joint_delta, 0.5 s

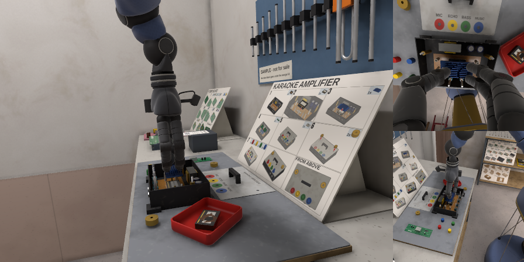R joints 130 27 -116 121 -66 27 -73, 621 -65 92, 1 0 -100, -26 -97 0, 34, tips 0 -30 176, 15 27 178, -15 27 178. Torso joints 450. Base. Camera 419 -614 252, 45 88 -16, 88 -46 -7

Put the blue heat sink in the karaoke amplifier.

R487501498505506485504485t500520493i500485496m500485495 B500500500
